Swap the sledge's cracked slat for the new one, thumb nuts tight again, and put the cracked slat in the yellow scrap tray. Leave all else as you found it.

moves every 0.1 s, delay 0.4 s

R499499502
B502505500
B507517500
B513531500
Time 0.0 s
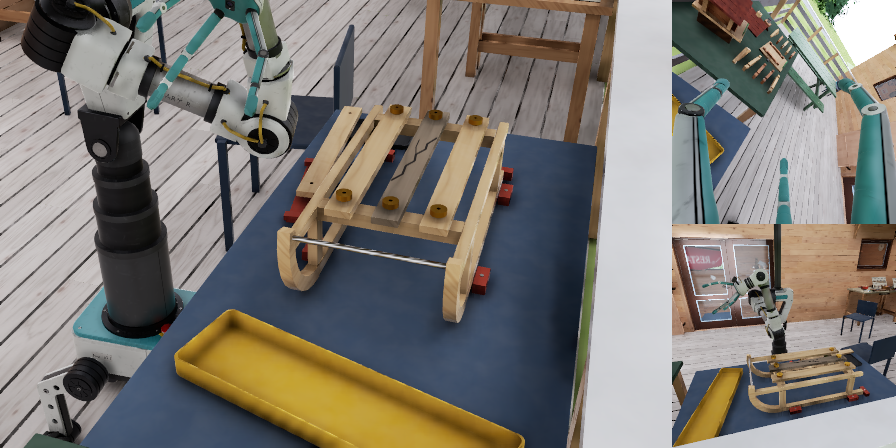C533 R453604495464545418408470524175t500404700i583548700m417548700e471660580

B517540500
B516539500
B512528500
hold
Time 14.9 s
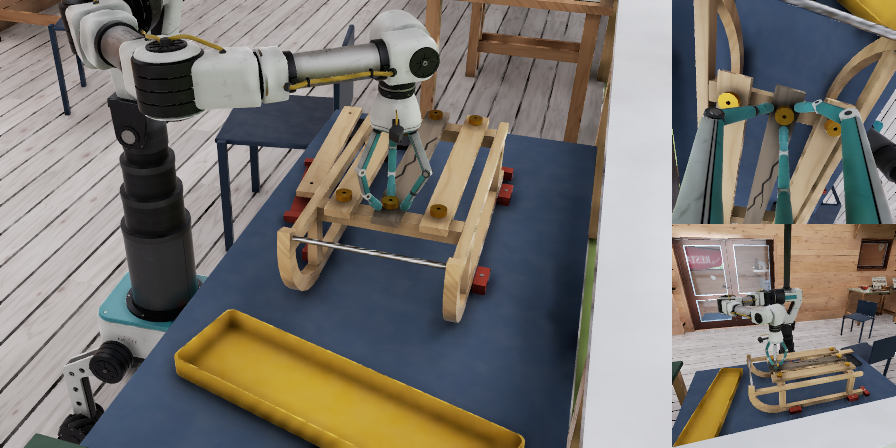C533 R527681548500600500428500569037t500475699i522512699m478512699e445610513

R500498501500569500500e501497501
R500498501500570500500
R500498501500571500500
R499499501500568500500
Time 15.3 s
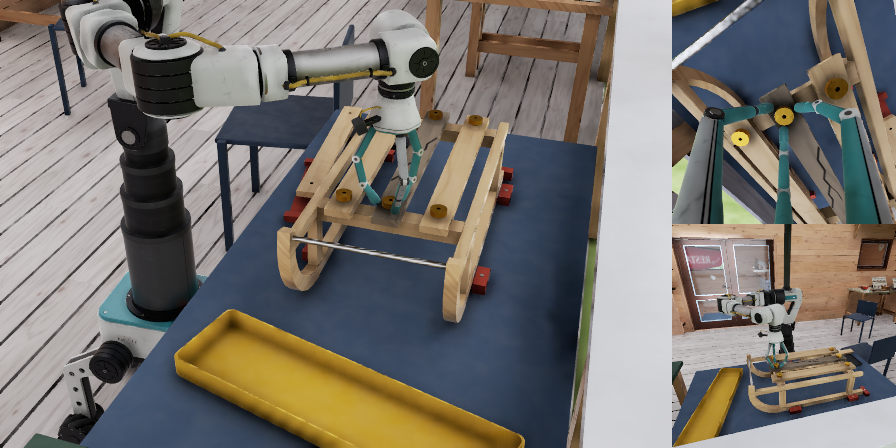C533 R527681548500600500496500600037t500475699i522512699m478512699e445610513

R499499501500550500500
hold
hold
hold
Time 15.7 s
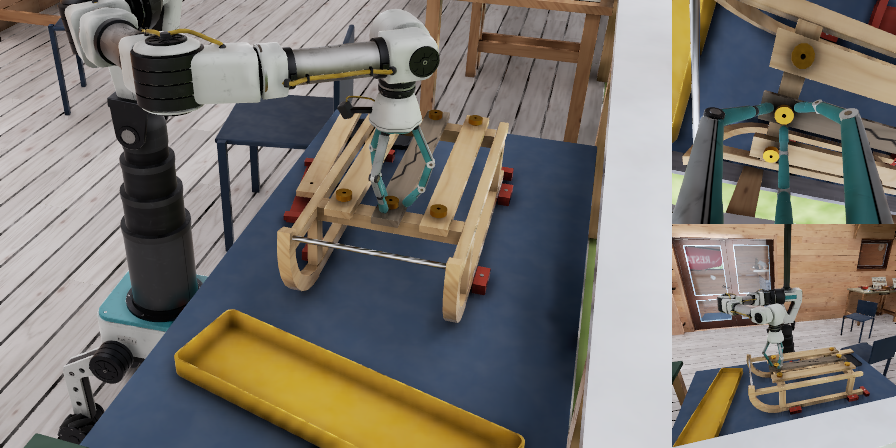C533 R527681548500600500573500568037t500475699i522512699m478512699e445608514

hold
hold
R499499502500497500500t500504500i496498500m504498500
R499499502500493500500m508496500
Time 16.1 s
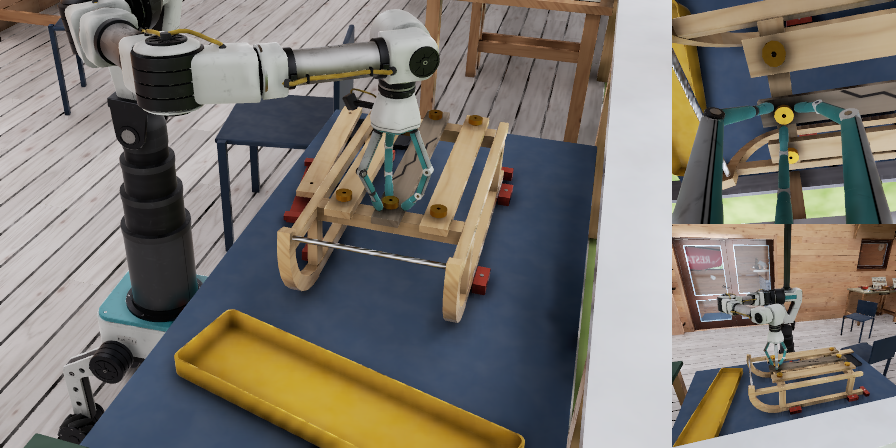C533 R527681548500600500583500556037t500475699i522512699m478512699e445609514

R499499502500487500500t500504500m503498500
R499499501500482500500t500504500i497498500m503498500
R499498501500473500500t500499500i497498500m499501500
R499498501500463500500t500501500i501500500m500501500
R499499501500450500500t500511497i488492496m513494496e500499500
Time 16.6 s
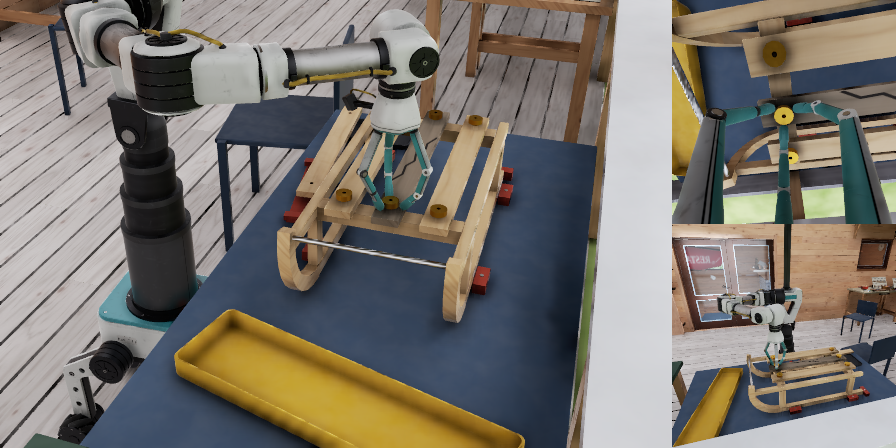C533 R527681548500600500580500561029t500479699i518511699m483510699e445609514

R499499501500438500500t500519494i478487491m523487491
R499498501500430500500t500516494i480488492m520489492
R499498502500426500500t500517494i478486491m523487491
R500498502500425500500t500517494i478485490m524487490
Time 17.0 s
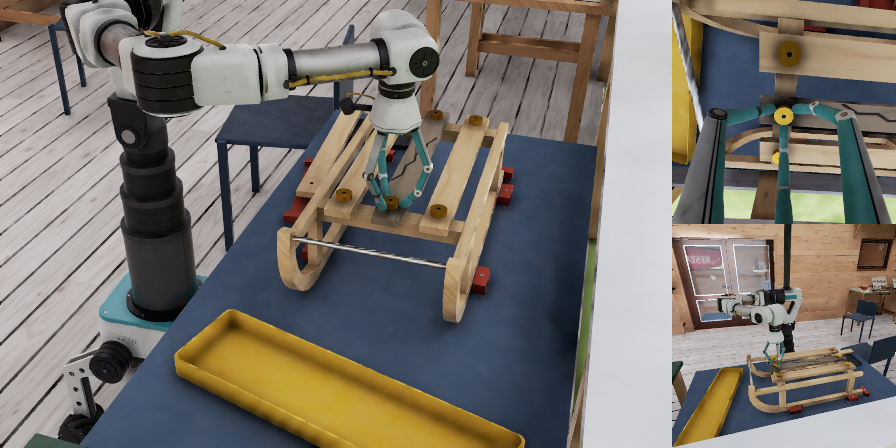C533 R527681548500600500559500581028t500480699i517510699m482510699e445609514

R499498502500425499500t500519493i476484489m526486489
R499498502500425499500t500521493i474483488m528485488
R499498502500425499500t500521492i473482487m528485487e499502499
R499498502499425500500t500524491i470480485m532483485
